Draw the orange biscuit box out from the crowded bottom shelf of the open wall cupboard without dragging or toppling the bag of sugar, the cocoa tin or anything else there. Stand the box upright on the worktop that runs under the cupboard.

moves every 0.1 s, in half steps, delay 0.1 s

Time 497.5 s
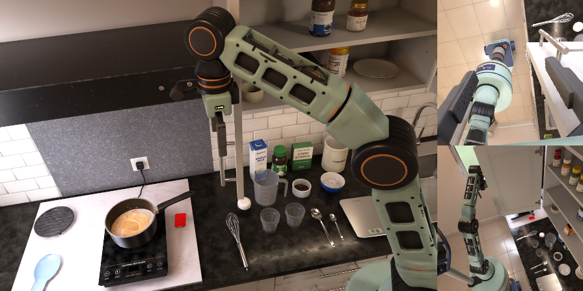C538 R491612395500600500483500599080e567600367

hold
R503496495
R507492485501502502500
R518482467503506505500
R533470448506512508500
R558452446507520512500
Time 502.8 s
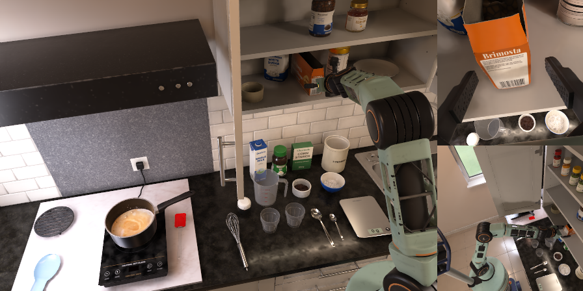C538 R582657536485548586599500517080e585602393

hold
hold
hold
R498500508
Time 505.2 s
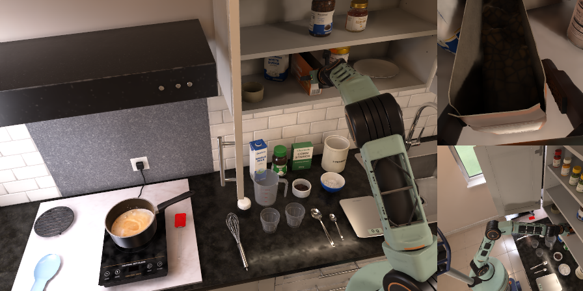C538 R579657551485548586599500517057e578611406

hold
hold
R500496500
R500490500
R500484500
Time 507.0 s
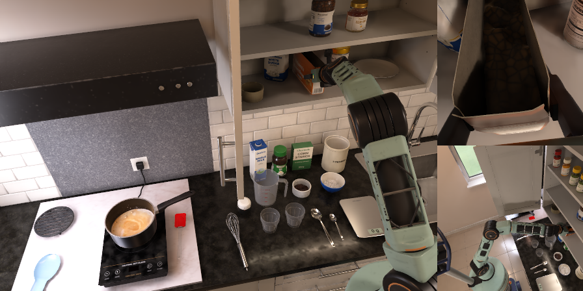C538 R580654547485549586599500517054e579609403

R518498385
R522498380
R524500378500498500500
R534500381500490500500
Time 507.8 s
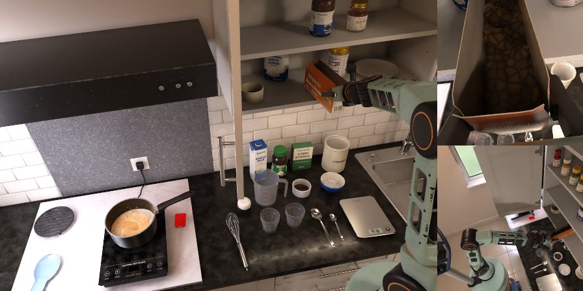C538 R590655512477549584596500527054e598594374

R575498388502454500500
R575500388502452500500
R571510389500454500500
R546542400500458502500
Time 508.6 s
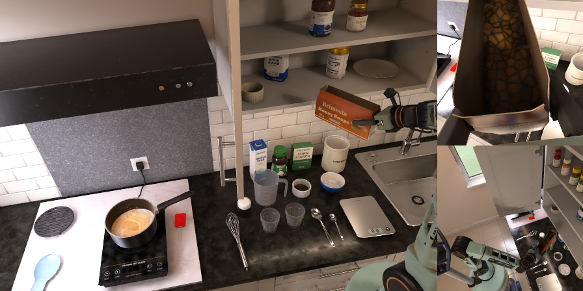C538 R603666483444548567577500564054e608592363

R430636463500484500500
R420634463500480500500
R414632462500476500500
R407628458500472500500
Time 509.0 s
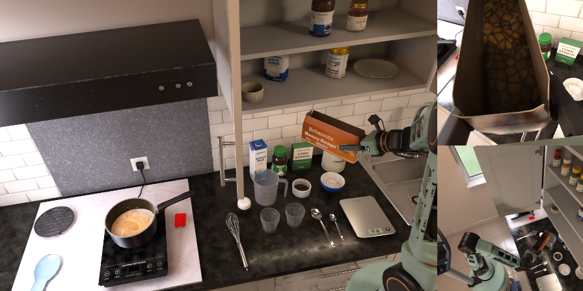C538 R592686477438549562571500571054e604593373

R404622453500468500500
R399616450500464500500
R393612447500460500500
R391612446502458500500
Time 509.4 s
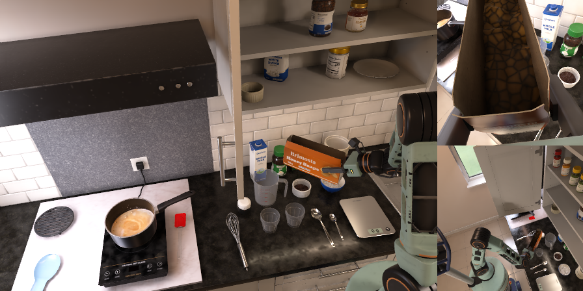C538 R577705471429549551558500581054e597598389

R391612446500458502500
R397616448500464502500
R405620449500470502500
R416628454500478500500
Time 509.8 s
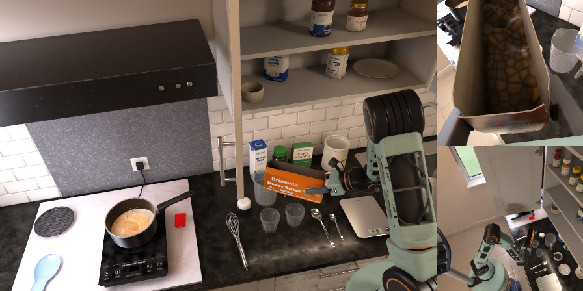C538 R561722463420549535540500592054e587607405

R429634459
R444638467500498500500e425616596
R457642472500508500500e387640583
R472642479500514500500e360664566
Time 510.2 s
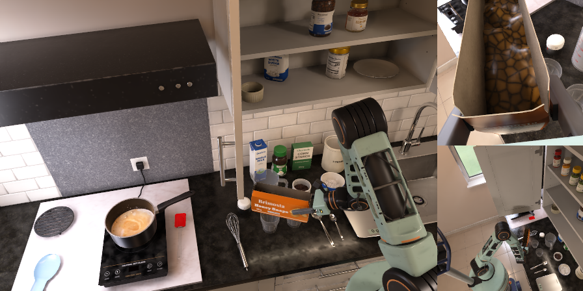C538 R550743457418549529534500594054e577622420

R481642483502514500500e351680552
R488638489502512500500e357688533
R494632492502510500500e382684522
R499626494e417666520
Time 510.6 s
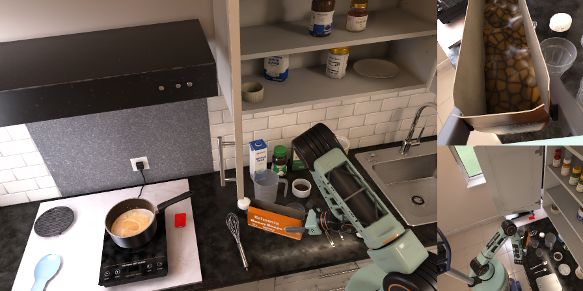C538 R547764455420549535540500592054e556647429

R499620496e457642525
R501612496e482624527
R500604498e491610522
R502586499e493594515
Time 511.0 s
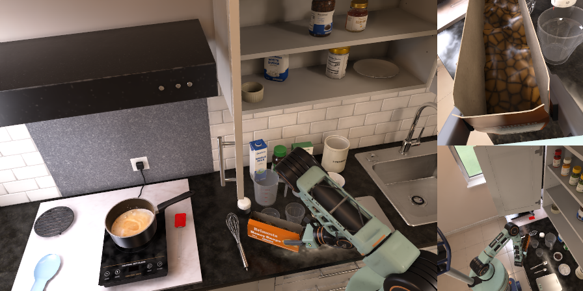C538 R546782454421549537542500591054e546670433

R500566498e494570509
R502540499e499544506
Re498524501
hold
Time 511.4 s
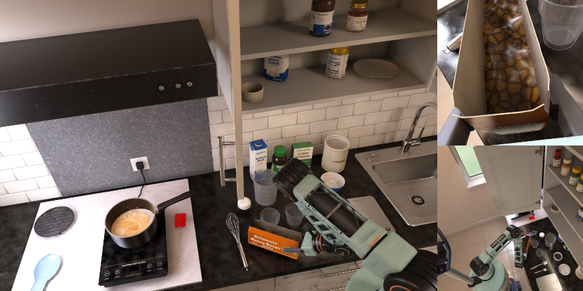C538 R546793454421549537542500591054e545683434

R500500500
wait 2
R500500500
R500504500
R500510500
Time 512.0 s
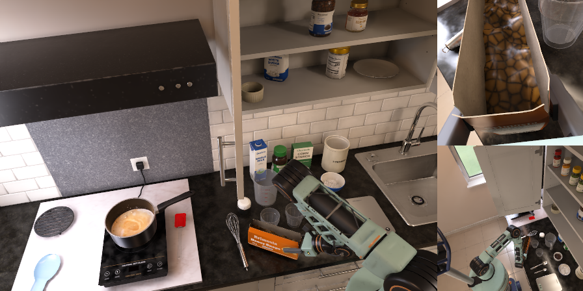C538 R546793454421549537542500591054e545684434

R500514500
R502514500
R502514500
R500514500
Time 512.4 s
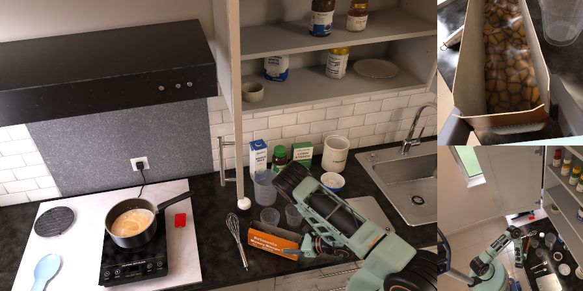C538 R546795454421549537542500591054e545686435

R500514500
R500514498
R500498500
R500498498
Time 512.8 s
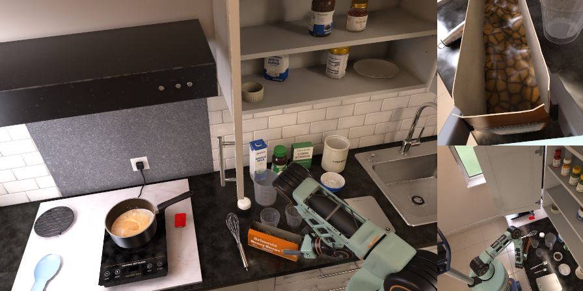C538 R546797454421548537542500591054e545687435

hold
hold
hold
hold
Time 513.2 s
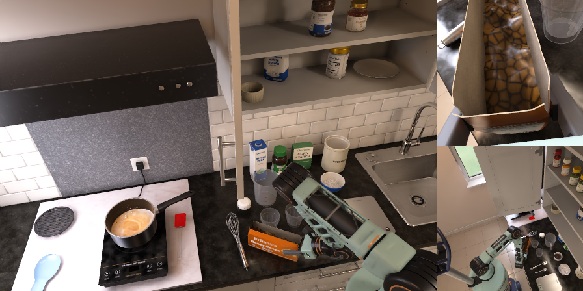C538 R546797454421548537542500591054e545687435

R502500500
hold
R502502500
hold
hold
R500498500
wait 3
R500500500500500500526
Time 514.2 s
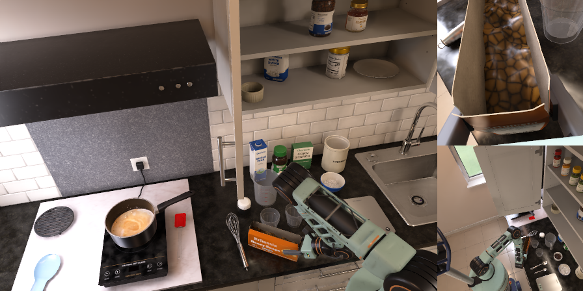C538 R546797454421548537542500591054e545687435

hold
hold
hold
hold
hold
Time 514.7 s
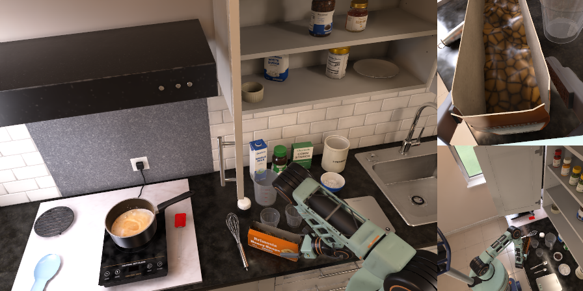C538 R546797454421548537542500591080e545688435

hold
R504490499
R507480496498502500500
R516454493
R523428489
R530400486
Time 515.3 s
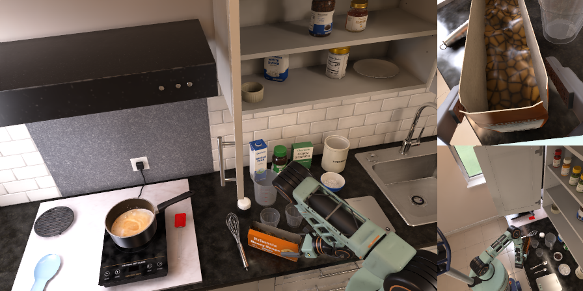C538 R547795454421549537543500590080e545685435

R537382482
R537376482
R537380482
R530400484
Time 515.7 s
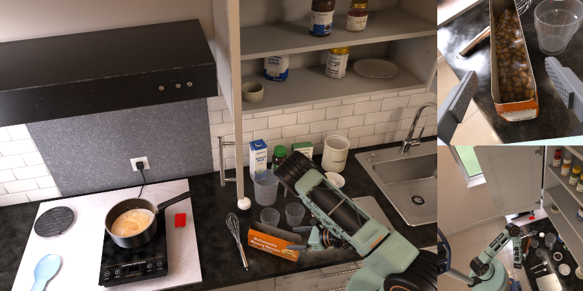C538 R552779451421549537543500590080e546672433

R523426489
R514454493
hold
hold
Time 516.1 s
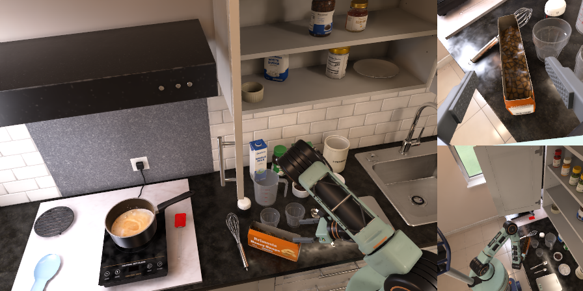C538 R556766449421549537543500590080e547661430

hold
hold
hold
hold
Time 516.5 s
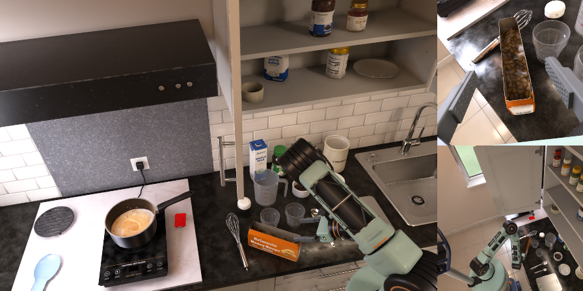C538 R556765449421549537543501590080e547660430

hold
hold
hold
hold
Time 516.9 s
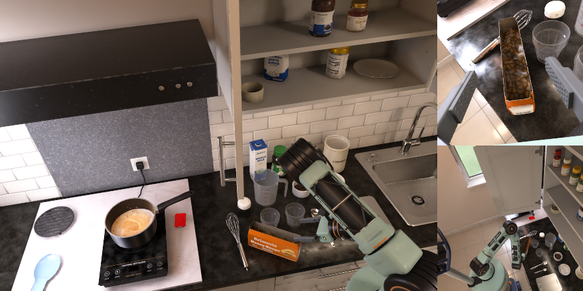C538 R557765449421549537543500590080e547660430

hold
hold
hold
hold
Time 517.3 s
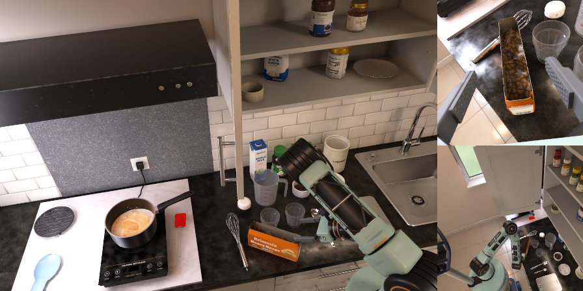C538 R557765449421549537543500590080e547660430

done
